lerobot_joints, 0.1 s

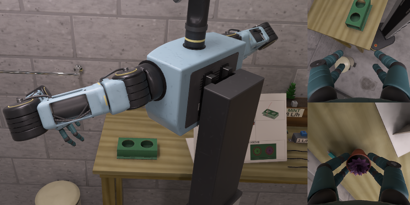R joints 74 93 -124 121 -121 48 112, 260 -391 64, 0 0 -100, -31 95 0, 39, tips 19 -28 131, 19 28 131, -19 30 131, -19 -30 131. L joints 69 68 -91 102 108 -62 -2, 413 223 172, -11 -48 -87, -90 42 -11, 70, tips 19 43 131, 19 -43 131, -19 -43 131, -19 43 131. Torso joints 877. Base. Camera -484 728 927, 59 -62 -52, -71 -71 4
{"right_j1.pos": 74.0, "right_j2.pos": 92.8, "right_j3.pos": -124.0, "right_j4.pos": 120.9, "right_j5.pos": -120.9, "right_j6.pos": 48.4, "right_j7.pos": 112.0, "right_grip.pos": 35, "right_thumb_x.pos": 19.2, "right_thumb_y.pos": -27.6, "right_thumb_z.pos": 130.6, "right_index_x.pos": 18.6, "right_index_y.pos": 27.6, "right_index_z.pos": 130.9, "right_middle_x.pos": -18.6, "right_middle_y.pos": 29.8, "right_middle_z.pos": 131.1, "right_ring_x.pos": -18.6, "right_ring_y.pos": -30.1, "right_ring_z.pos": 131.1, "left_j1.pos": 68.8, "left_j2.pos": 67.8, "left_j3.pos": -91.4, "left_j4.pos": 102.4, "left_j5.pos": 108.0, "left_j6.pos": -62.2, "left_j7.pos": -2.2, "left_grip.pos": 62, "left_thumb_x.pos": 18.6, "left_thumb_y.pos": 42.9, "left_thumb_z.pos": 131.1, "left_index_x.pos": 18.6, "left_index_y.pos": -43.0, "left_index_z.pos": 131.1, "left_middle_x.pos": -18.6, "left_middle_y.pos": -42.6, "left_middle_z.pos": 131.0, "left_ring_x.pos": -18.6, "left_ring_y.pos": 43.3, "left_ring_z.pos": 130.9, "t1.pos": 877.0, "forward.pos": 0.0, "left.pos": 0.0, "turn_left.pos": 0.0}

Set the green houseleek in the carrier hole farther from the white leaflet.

{"right_j1.pos": 73.6, "right_j2.pos": 92.0, "right_j3.pos": -124.2, "right_j4.pos": 120.3, "right_j5.pos": -121.1, "right_j6.pos": 47.7, "right_j7.pos": 112.5, "right_grip.pos": 22, "right_thumb_x.pos": 18.9, "right_thumb_y.pos": -19.6, "right_thumb_z.pos": 128.9, "right_index_x.pos": 18.6, "right_index_y.pos": 14.6, "right_index_z.pos": 128.0, "right_middle_x.pos": -18.6, "right_middle_y.pos": 15.8, "right_middle_z.pos": 128.2, "right_ring_x.pos": -18.6, "right_ring_y.pos": -15.8, "right_ring_z.pos": 128.3, "left_j1.pos": 68.8, "left_j2.pos": 67.7, "left_j3.pos": -91.4, "left_j4.pos": 102.3, "left_j5.pos": 108.1, "left_j6.pos": -62.2, "left_j7.pos": -2.3, "left_grip.pos": 63, "left_thumb_x.pos": 18.6, "left_thumb_y.pos": 43.4, "left_thumb_z.pos": 130.7, "left_index_x.pos": 18.6, "left_index_y.pos": -43.1, "left_index_z.pos": 131.0, "left_middle_x.pos": -18.6, "left_middle_y.pos": -43.0, "left_middle_z.pos": 131.0, "left_ring_x.pos": -18.6, "left_ring_y.pos": 43.5, "left_ring_z.pos": 130.7, "t1.pos": 877.0, "forward.pos": -0.1, "left.pos": 0.0, "turn_left.pos": 0.0}
